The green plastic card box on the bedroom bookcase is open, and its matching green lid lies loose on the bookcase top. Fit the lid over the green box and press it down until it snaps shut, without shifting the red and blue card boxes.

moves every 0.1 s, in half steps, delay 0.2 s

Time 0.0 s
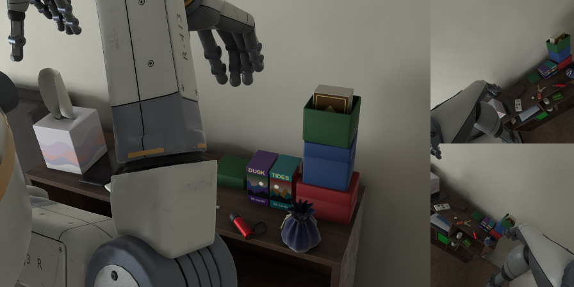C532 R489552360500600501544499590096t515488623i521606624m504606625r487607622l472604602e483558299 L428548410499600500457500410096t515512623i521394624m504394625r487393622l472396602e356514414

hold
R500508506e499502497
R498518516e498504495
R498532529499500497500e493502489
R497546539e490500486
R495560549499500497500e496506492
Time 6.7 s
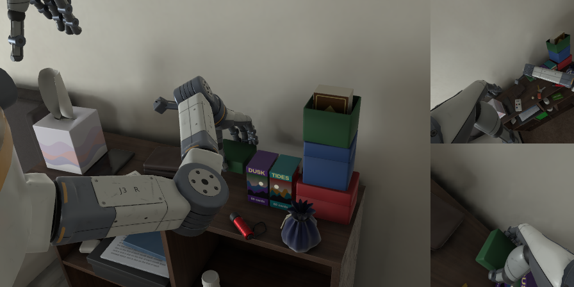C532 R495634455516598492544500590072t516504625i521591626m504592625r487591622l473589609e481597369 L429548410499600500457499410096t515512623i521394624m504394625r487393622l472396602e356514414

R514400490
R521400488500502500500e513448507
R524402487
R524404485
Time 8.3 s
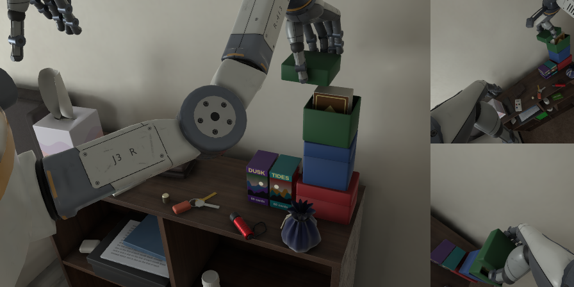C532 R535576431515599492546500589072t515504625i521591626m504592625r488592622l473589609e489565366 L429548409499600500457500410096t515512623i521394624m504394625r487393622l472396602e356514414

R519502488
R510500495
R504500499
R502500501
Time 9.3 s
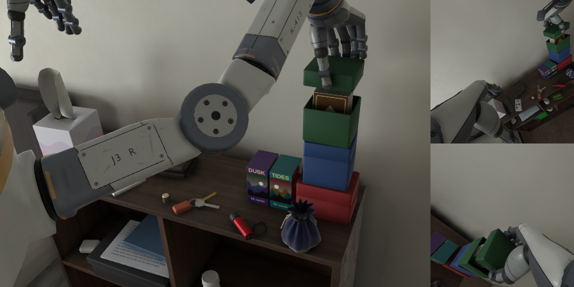C532 R542577426516598492547500588072t515504625i521591626m504592625r488592622l473589609e490563364 L428548410499600500457500410096t515512623i521394624m504394625r487393622l472396602e356514414

R501528496500498500500
R501526498
R500526500
R500522500
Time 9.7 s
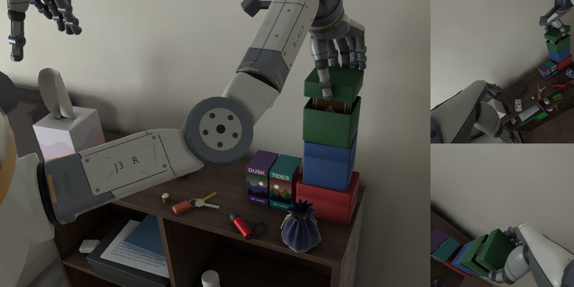C532 R542582426516598491545500589072t515504625i521591626m504592625r488592622l473589609e491568361 L429548410499600500457499410096t515512623i521394624m504394625r487393622l472396602e356514414

R500518500
R500514500
R500514500
R502516501
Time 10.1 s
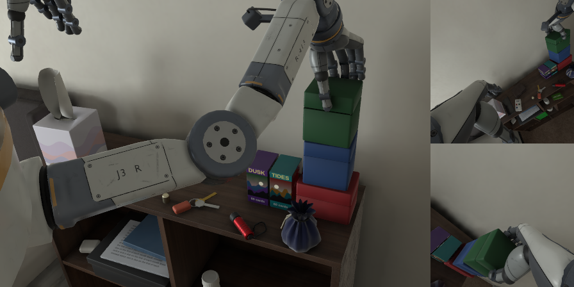C532 R542587426517598492544500590072t515504625i521591626m504592625r488592621l473589609e492571360 L428548409499600500457500410096t515512623i521394624m504394625r487393622l472396602e356514414

R502518501497500501500
hold
R503518499
R503520499
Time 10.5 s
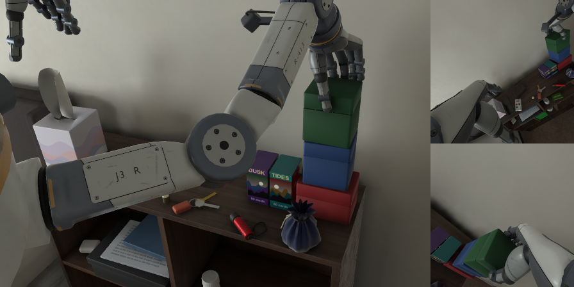C532 R542587426517598493544499590072t515504624i521591626m504592625r488592621l473589609e492572359 L428548409499600500457500410096t515512623i521394624m504394625r487393622l472396602e356514414

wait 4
R504520499
hold
R502520501
hold
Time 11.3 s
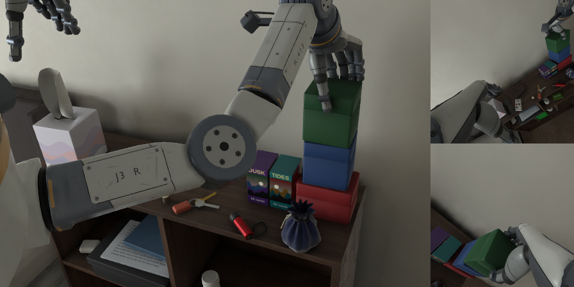C532 R542588426517598493544499590072t514504624i521591626m504591625r488592621l473590609e492572359 L428548409500600500457500410096t515512623i521394624m504394625r487393622l472396602e356514414

Rt502532497l500501500
Rt501524499i500488501m500493500r500496500
R504516499t500508500i500496500m500497500r500499500
R504512499t500499500i500501500m500501500r500501500
R503508499t500497500i500503500m500503500r500503500l500502499
R503502499t500496500i500505500m500505500r500505500l500504499
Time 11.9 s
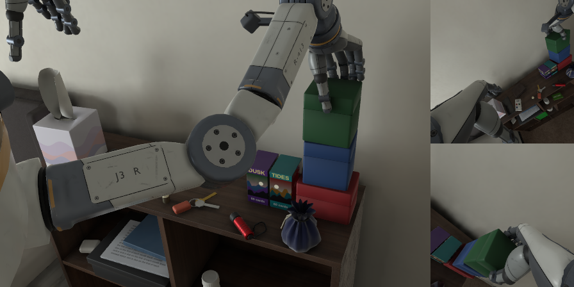C532 R542588426517598492544499590074t514503624i521591626m504592625r488592621l473591609e492572359 L428548409499600500457500410096t515512623i521394624m504394625r487393622l472396602e356514414

R500496500t501485498i500513499m500514500r500511500l500512495
R500492500m500512500l500512494
R500492500t501491499r500507500l500508496
R500492500r500504500l499504498
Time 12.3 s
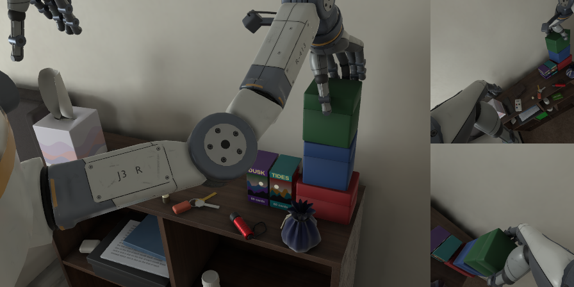C532 R542588425516598491544500590096t515489623i521605624m504605625r488602622l473600605e491571360 L428548409499600500457500410096t515512623i521394624m504394625r487393622l472396602e356514414

R500488500r500503500l499502499
R500480500t500501500
R498470499
R498460499
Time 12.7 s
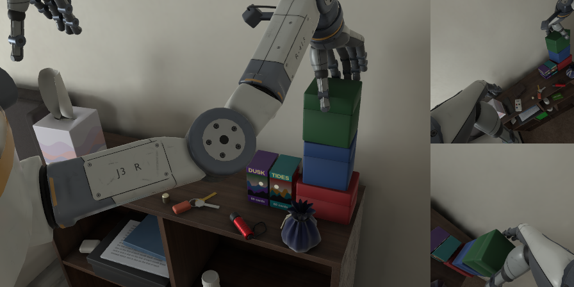C532 R542585425516598491544500590096t515487623i521604625m504606625r487607621l472604602e491570360 L429548410499600500457500410096t515512623i521394624m504394625r487393622l472396602e356514414

R495448496
R488442492
R477448481
R467456473
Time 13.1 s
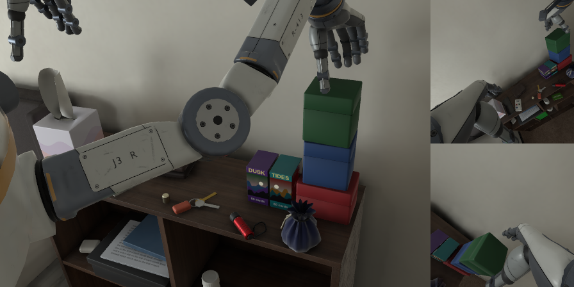C532 R541575425516598492544500590096t515488623i521604625m504606625r487607621l472605602e490564363 L429548410499600500457500410096t515512623i521394624m504394625r487393622l472396602e356514414

R466470471
R469482474
R477492481
R483496488
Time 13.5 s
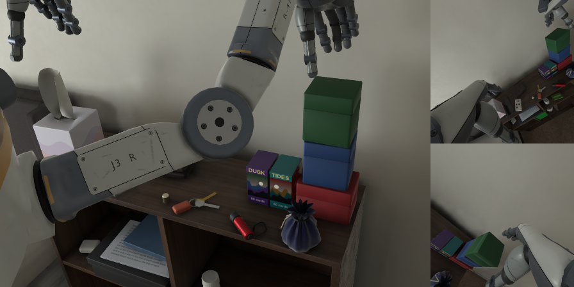C532 R534567419517598492544500590096t515488623i521604625m504606625r487607621l472605602e492563359 L428548409499600500457499410096t515512623i521394624m504394625r487393622l472396602e356514414

R490498492
hold
hold
hold
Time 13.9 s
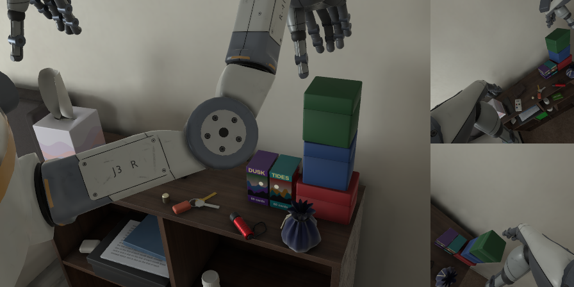C532 R531566417517598491544500590096t515488623i521604625m504606625r487607621l472605602e492564357 L428548409499600500457499410096t515512623i521394624m504394625r487393622l472396602e356514414

hold
hold
hold
hold
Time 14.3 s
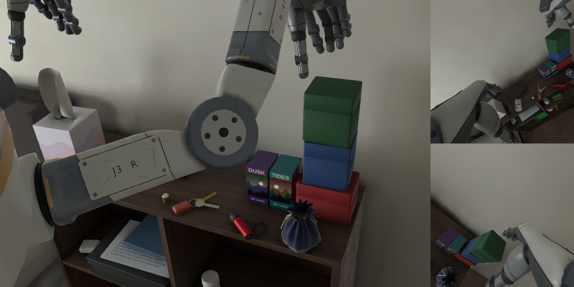C532 R531566417516598491544501590096t515488623i521604625m504606625r487607621l472605602e492564357 L428548410499600500457500410096t515512623i521394624m504394625r487393622l472396602e356514414

hold
hold
hold
hold
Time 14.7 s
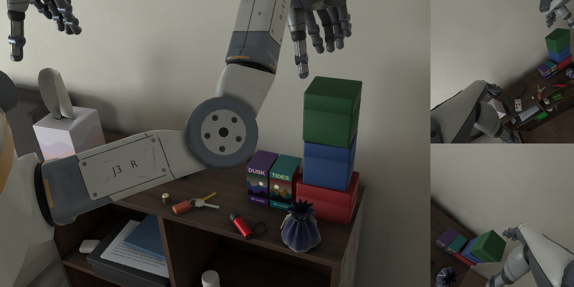C532 R531566417516598491544501590096t515488623i521604625m504606625r487607621l472605602e492564357 L428548410499600500457500410096t515512623i521394624m504394625r487393622l472396602e356514414

done
